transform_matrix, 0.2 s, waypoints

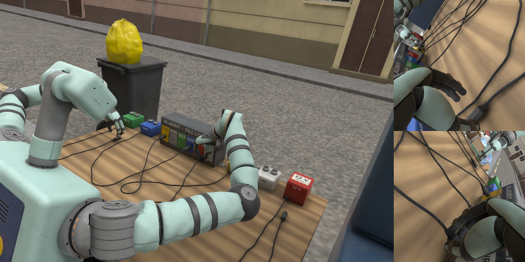R 630 -125 56, 17 0 -99, -4 100 0, 8, tips 13 28 104, 21 48 105, 5 51 105. L 555 270 45, 12 1 -99, -5 100 0, 39, tips 12 -14 104, 20 -65 105, 5 -65 105. Base. Camera -136 -577 575, 76 49 -42, 57 -81 10
right matrix: -0.985 -0.042 0.166 0.630 -0.042 0.999 0.004 -0.125 -0.166 -0.003 -0.986 0.056; gripper: 0.008; thumb: 0.013 0.028 0.104; index: 0.021 0.048 0.105; middle: 0.005 0.051 0.105
left matrix: -0.992 -0.053 0.116 0.555 -0.052 0.999 0.011 0.270 -0.117 0.005 -0.993 0.045; gripper: 0.039; thumb: 0.012 -0.014 0.104; index: 0.020 -0.065 0.105; middle: 0.005 -0.065 0.105
base: 0.000 0.000 0.000

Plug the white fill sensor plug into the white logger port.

right matrix: -0.985 -0.042 0.166 0.631 -0.042 0.999 0.004 -0.126 -0.166 -0.003 -0.986 0.055; gripper: 0.000; thumb: 0.015 0.048 0.097; index: 0.018 0.037 0.100; middle: 0.005 0.041 0.100
left index: 0.021 -0.065 0.105; middle: 0.005 -0.066 0.105
